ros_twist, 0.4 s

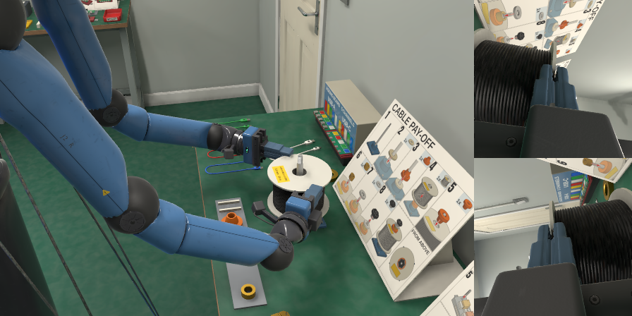R 611 9 942, 60 80 0, 0 0 -100, 4. L 584 180 944, 81 -59 0, 0 0 100, 4. Base. Camera 325 -858 1630, 10 83 -54, 99 -14 -4

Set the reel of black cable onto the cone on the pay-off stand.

right_twist: {linear: {x: 0.000, y: 0.000, z: -0.002}, angular: {x: 0.01, y: 0.00, z: -0.01}}
right_gripper: {position: 0.032}
left_twist: {linear: {x: -0.001, y: -0.001, z: -0.001}, angular: {x: 0.01, y: 0.01, z: 0.00}}
left_gripper: {position: 0.029}
cmd_vel: {linear: {x: 0.000, y: 0.000}, angular: {z: 0.000}}
